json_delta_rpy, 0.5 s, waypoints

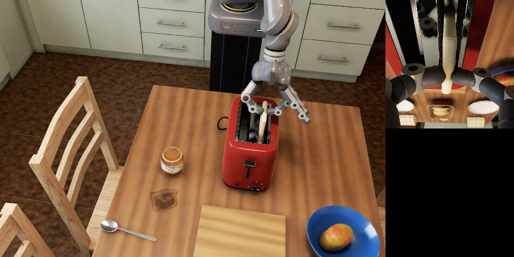R 571 130 1002, 30 0 -95, 0 100 0, 5, tips 0 -17 157, 30 121 161, 0 11 160, -30 121 161. Camera 1473 51 1849, -68 -11 -72, -16 99 0

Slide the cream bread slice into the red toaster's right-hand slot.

{"arm": {"position": {"x": 0.0, "y": 0.1, "z": -30.0}, "rotation": {"roll": 0.2, "pitch": -0.5, "yaw": 0.0}, "grip": 0.10, "thumb": {"thumb_x": 0.0, "thumb_y": -6.0, "thumb_z": 0.5}, "index": {"index_x": 0.0, "index_y": 4.0, "index_z": -3.5}, "middle": {"middle_x": 0.0, "middle_y": 8.0, "middle_z": 0.5}, "ring": {"ring_x": 0.0, "ring_y": 4.0, "ring_z": -3.5}}}
